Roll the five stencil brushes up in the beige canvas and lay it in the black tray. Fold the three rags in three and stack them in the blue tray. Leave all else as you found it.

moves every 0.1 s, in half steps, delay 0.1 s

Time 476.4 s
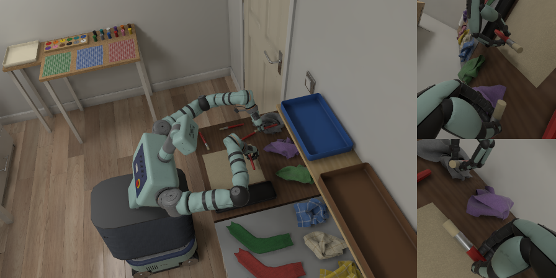C550 R524867517500600501597500523009t513527605i517549605m503548606e503824436 L540859559526596511462500592008t513473604i518451606m504453605e462847605

hold
R475496494 L482496501500488500500
R451498487500498500500 L467498503500476500500
R443498486500496500500 L463496503500472500500
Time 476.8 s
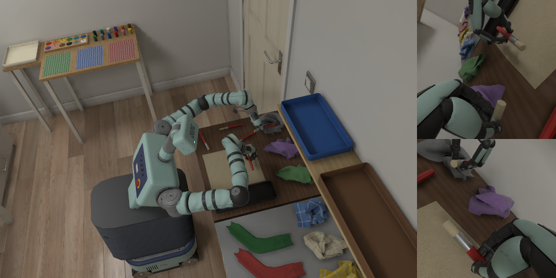C550 R519867516500600501597499524009t513527605i517549605m503548606e502823435 L536859560525596513453500588008t513473605i518451606m504453605e459846608

R447500486 L463496503498472500500t501489496i499508497
R453502487502498502500 L465498503500472500500t501487496
R457502488502496502500 L465498501500474502500t501487495i499509496m500504498
R461502488m501494496 L465496501500474502500
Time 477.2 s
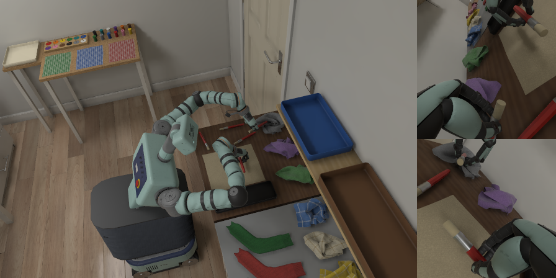C550 R510867514500600502597500526009t513527605i517549605m503548606e501821434 L530859561522596517438500578008t513472604i517451605m504453605e454845613

R465502491500498500500 L467496501500474500500
R469504493500496500500 L467496501500474500500i500509497
R475504492 L467496501500472500500
R479506493 L470498500500472500500
